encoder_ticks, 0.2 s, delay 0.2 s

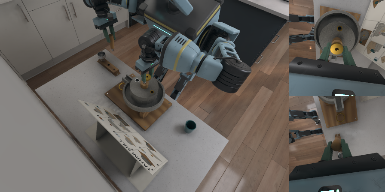R joints 131 57 -74 125 116 -93 -17, 384 -195 292, 0 26 -97, 100 0 0, 25. L joints 140 32 -93 114 111 -91 168, 419 105 256, 0 0 -100, 100 -6 0, 35. Torso joints 388. Base. Camera 835 445 864, -44 -37 -82, -69 73 4
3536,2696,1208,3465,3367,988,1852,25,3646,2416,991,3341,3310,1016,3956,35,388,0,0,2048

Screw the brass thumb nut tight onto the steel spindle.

3535,2697,1208,3466,3366,988,1851,19,3644,2392,991,3322,3309,1018,3973,30,388,0,0,2048
